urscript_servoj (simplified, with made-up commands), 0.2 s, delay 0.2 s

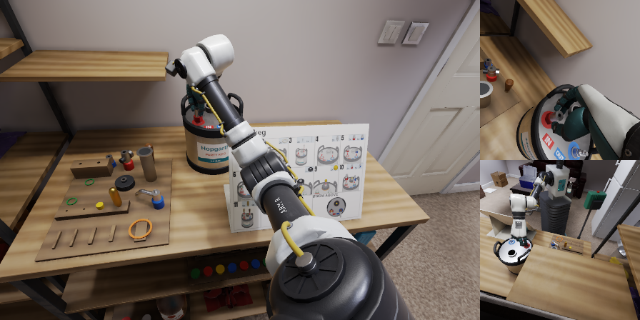R joints 49 47 84 30 -95 15, 541 -565 237, -1 -1 -100, 90 -44 0, 20, tips 14 28 124, 23 63 125, 6 64 125, -9 40 58, -22 40 53. Torso joints 282. Base. Head -56 38. Camera 82 -77 609, 38 -65 -65, -83 -56 7
servoj([0.8559, 0.8150, 1.4698, 0.5217, -1.6572, 0.2631])
rq_move(201)
set_thumb([0.014, 0.028, 0.124])
set_index([0.023, 0.063, 0.125])
set_middle([0.006, 0.064, 0.125])
set_ring([-0.009, 0.040, 0.058])
set_little([-0.022, 0.040, 0.053])
set_torso([0.282])
set_base([0.000, 0.000, 0.0000])
set_head([-0.9787, 0.6627])

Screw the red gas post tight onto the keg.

servoj([1.0379, 0.8811, 1.1690, 1.0001, -1.6858, -0.5540])
rq_move(220)
set_thumb([0.015, 0.033, 0.124])
set_index([0.024, 0.062, 0.126])
set_middle([0.006, 0.060, 0.126])
set_ring([-0.010, 0.040, 0.066])
set_little([-0.021, 0.039, 0.059])
set_base([0.000, 0.000, -0.0002])
